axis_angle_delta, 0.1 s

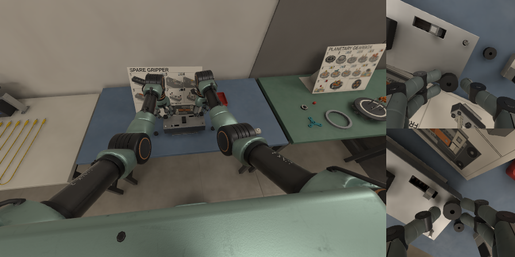R 635 -106 898, 0 0 -100, 64 -77 0, 27, tips 0 -23 145, 12 22 147, -12 21 146. L 635 106 897, 0 0 -100, -35 94 0, 26, tips 0 22 145, 12 -21 147, -12 -21 146. Base. Camera 125 -7 1530, 54 -5 -84, -10 -100 0

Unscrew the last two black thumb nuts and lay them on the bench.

right position: 0.1 -0.1 -0.1; thumb: 0.0 0.0 0.0; index: 0.0 0.0 0.0; middle: 0.0 0.0 0.0
left gripper: 2.6; thumb: 0.0 -0.1 0.0; index: 0.0 0.0 0.0; middle: 0.0 0.0 0.0
base: 0.0 0.0 0.0
